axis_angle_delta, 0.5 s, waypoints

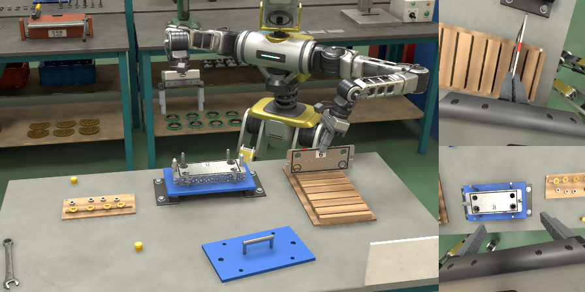R 608 -74 265, 22 17 -96, 74 -67 5, 110. L 377 316 123, 21 -26 -94, -78 -62 0, 3. Base. Camera 2045 847 1002, -78 -43 -45, -48 88 1

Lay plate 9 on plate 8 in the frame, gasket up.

right position: 0.0 0.0 0.0
left position: 1.5 -2.4 7.9; rotation: 0.59 -0.81 0.00 6.1; gripper: 0.0
base: 0.0 0.0 0.0
